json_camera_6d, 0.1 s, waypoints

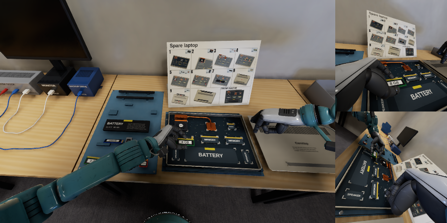R 327 69 503, -12 57 81, -84 -50 23, 0, tips 21 44 81, 17 48 125, 6 43 75. L 62 115 522, 79 42 46, -4 77 -64, 13, tips 15 -28 124, 16 -67 125, 6 -44 63. Base. Camera 529, 0 -63 -77
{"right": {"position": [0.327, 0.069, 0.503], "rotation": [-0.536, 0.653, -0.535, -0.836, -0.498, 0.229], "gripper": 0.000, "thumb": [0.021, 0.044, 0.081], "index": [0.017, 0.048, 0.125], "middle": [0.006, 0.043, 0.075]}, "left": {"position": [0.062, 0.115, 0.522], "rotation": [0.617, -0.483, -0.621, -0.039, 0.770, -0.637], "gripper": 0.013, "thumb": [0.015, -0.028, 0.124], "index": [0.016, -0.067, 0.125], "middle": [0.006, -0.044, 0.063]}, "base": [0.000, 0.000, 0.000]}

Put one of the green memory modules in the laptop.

{"right": {"position": [0.327, 0.070, 0.503], "rotation": [-0.538, 0.649, -0.537, -0.835, -0.500, 0.231], "gripper": 0.000, "thumb": [0.021, 0.044, 0.081], "index": [0.017, 0.048, 0.125], "middle": [0.006, 0.043, 0.075]}, "left": {"position": [0.133, 0.100, 0.534], "rotation": [0.618, -0.474, -0.627, -0.053, 0.771, -0.634], "gripper": 0.000, "thumb": [0.016, -0.042, 0.120], "index": [0.017, -0.053, 0.121], "middle": [0.006, -0.044, 0.063]}, "base": [0.001, 0.000, 0.000]}
